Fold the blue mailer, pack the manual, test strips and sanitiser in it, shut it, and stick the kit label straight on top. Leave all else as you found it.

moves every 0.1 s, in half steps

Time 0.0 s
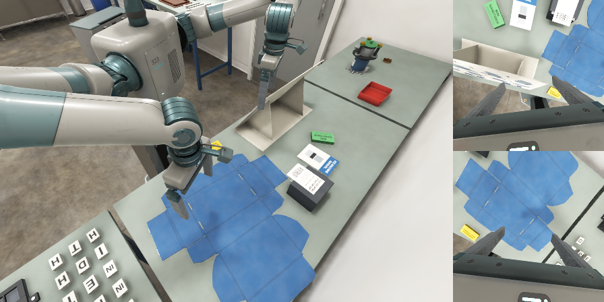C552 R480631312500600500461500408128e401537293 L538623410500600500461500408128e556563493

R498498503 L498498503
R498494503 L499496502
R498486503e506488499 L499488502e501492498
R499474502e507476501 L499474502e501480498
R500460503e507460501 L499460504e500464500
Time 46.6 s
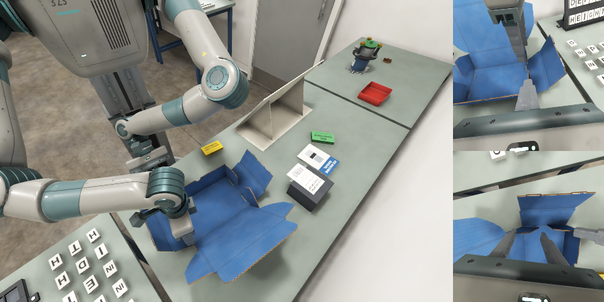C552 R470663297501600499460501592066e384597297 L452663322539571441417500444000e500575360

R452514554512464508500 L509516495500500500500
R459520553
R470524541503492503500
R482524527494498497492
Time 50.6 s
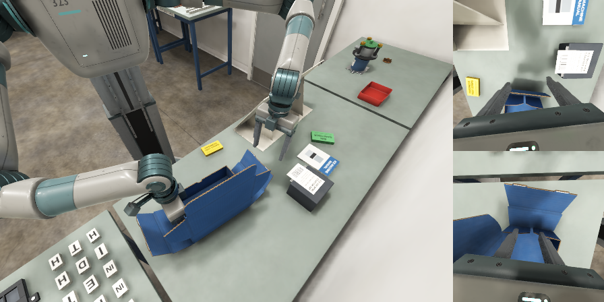C552 R462666307502600498444503583056e377600296 L540653365495599489582497442097e558556451

L522600488
L508566490500494500500
hold
L499512499
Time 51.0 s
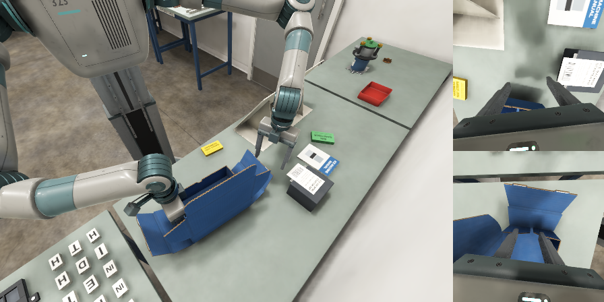C552 R462666307502600498444503583056e377600296 L542664363495599489585498447097e557561448

L497502500499500499500
hold
hold
hold
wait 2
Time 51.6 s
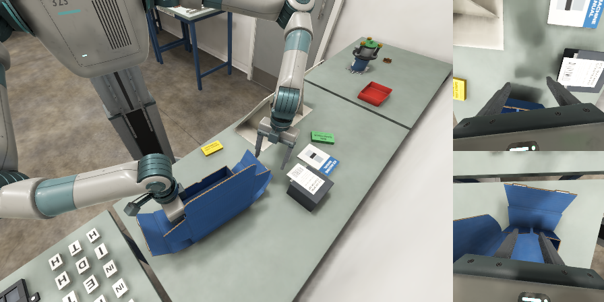C552 R462666307502600498444503583056e377600296 L542664363495599488585498447097e557561448

L494498500
hold
hold
L496498498
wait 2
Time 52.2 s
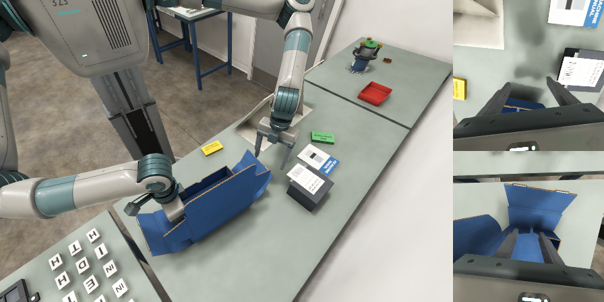C552 R462666307502600498444503583056e377600296 L541664363495599488585498447097e557561447

hold
L483502491
L464502479
L434488457
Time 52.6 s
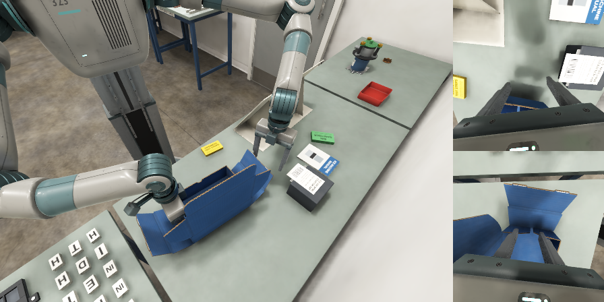C552 R462666307502600498444503583056e377600296 L540664362495599488585498447097e557562446

L412468442
L404460436
L405462438e491496419
L414478441
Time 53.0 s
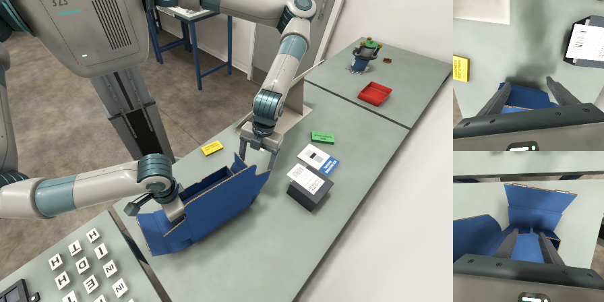C552 R462666307502600498444503583056e377600296 L524659352495599488585498447097e556562436

L418490445
L420502448
L424508450500498500500
L438516453500492492500
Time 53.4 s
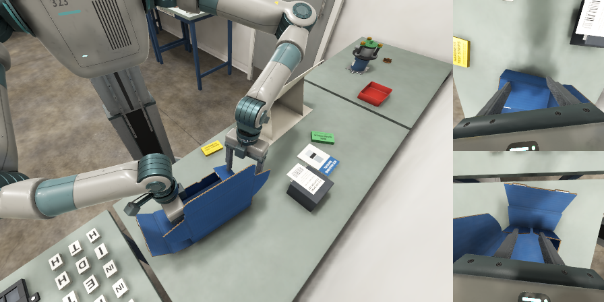C552 R462666307502600498444503583056e377600296 L514659345496599489585498447097e553564424

L452524457502488485500
L472532469508486479500
L485536481510488478500
L495534491500494476500
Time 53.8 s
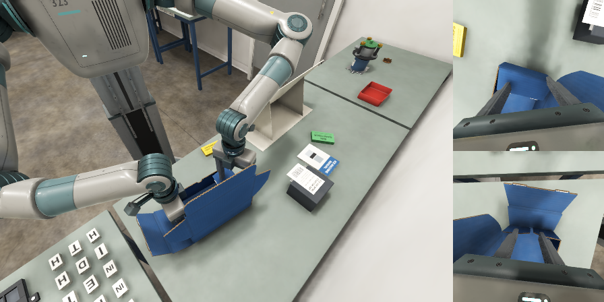C552 R462666307502600498444503583056e377600296 L508664339507600493587491452097e548568411

L500530497486500475500
L504526502474510475500e498522510
L507526505471518475500e502522520
L507524507476526476500
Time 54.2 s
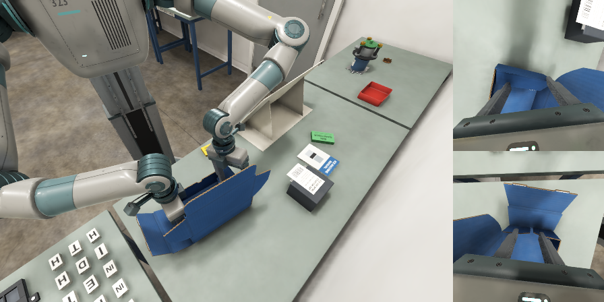C552 R462666307502600498444503583056e377600296 L508666338521595479582471450098e547570410

L508522509484530479500
L507522510494530484500
L504522510503528489500
L502530509510524496500
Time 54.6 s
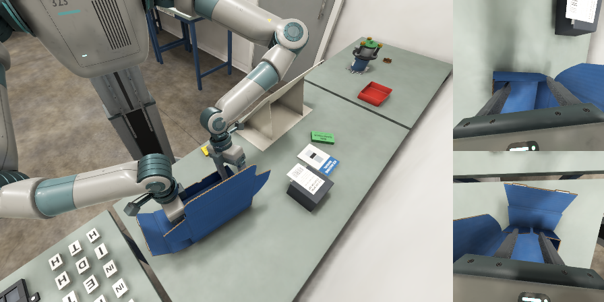C552 R462666307502600498444503583056e377600296 L509668339527592470571460442099e548572413

L501536507514520501500
L500538506514514503500
L500536506
L503528506503506500500
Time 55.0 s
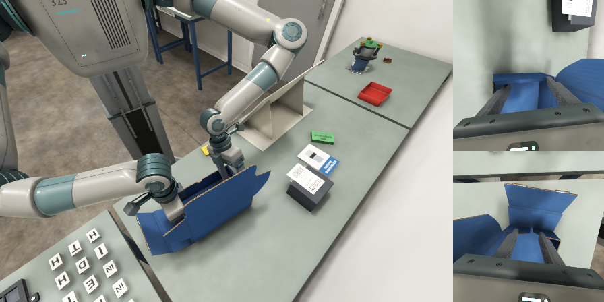C552 R462666307502600498444503583056e377600296 L509669340528591470566459436099e547572412

L504520504493504495500
L507514505486504491500
L510506505486506488500
L514500509493510490500
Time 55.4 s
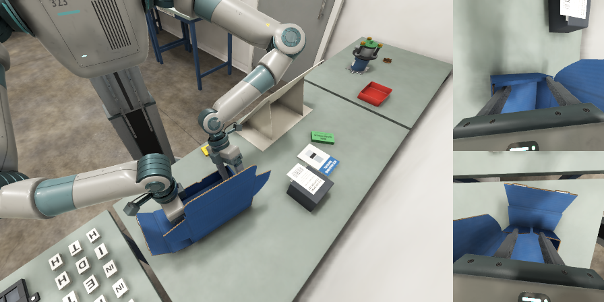C552 R462666307502600498444503583056e377600296 L510670339533586462562450440097e547576414

L513496515502512493500
L515492519511512501500e512468508
L515490519517510506500e513458502
R491518502500500503500 L513498518518506508500
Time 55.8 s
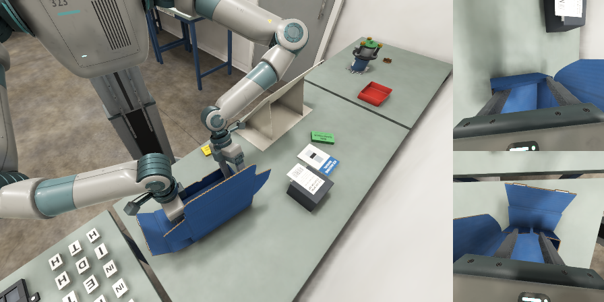C552 R462665308503600498444503583057e377600296 L511668340530588463559452435098e548573415

R492518500 L512514516520502507500
L508536515518502505500
L505548512517502504500
L504548513
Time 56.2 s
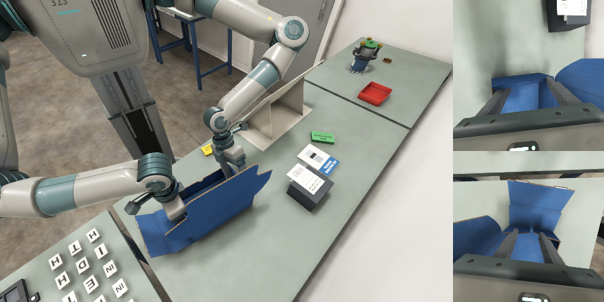C552 R462665308502600498444503583057e377600296 L511669341528590466560456433098e549571415

L504546513
hold
hold
hold
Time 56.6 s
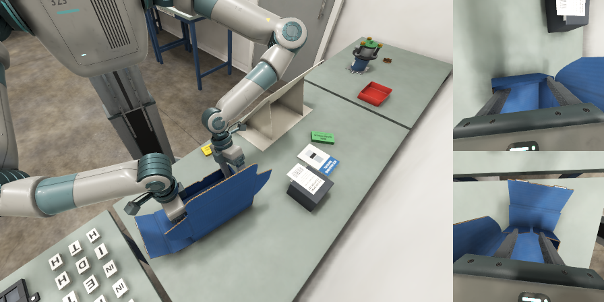C552 R462666308502600499444502583056e377600297 L511670341530589465559454434100e548573414

R497490503 L494526505509500513500
R500460503 L485512498503500519500
R494418500500506500500 L482508495496504528500
R481382488500514494517 L479510495490510536500
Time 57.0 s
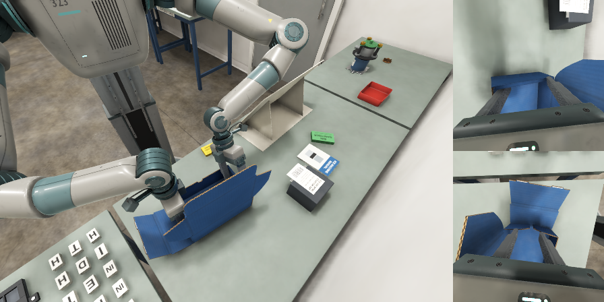C552 R462659308501600499445502584058e378598295 L510670339524589462562455435099e549573417

R439386463502524493500 L482512501485514540500
R401410439503532492540e390472462 L486514505484514539500e522492577
R371446418505538490500e353482469 L488516505490510531500
R357478406505540490500e332492482
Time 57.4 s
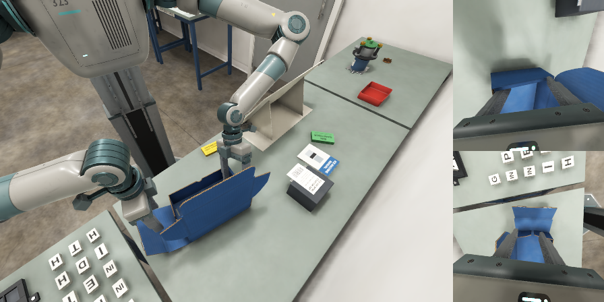C552 R448645298507600499461503592069e363593289 L509669338507587451565459436099e552572429

R357516406505540490500 L493518507
R371550418505536490500
R408588443503528492500
R448610469502518496500
